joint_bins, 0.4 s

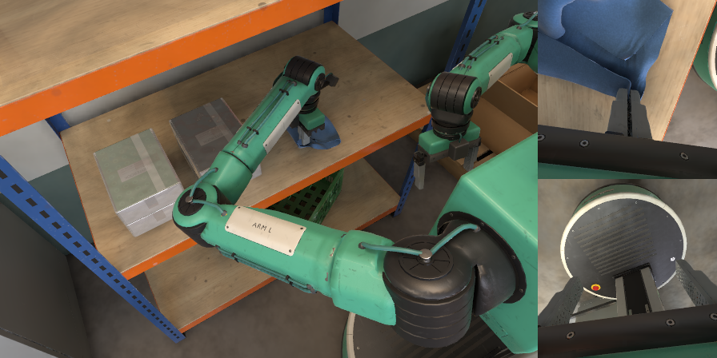R joints 75 28 -80 137 97 -98 122, 283 -69 688, -25 -1 -97, -20 -98 7, 110. L joints 70 31 -71 101 74 -100 -25, 573 117 647, 0 -1 -100, -100 0 0, 2. Torso joints 350. Camera 5 480 1412, 54 -23 -81, -49 -87 -7

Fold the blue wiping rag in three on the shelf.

128 128 128 128 128 128 128 255 133 123 130 131 126 125 135 0 128
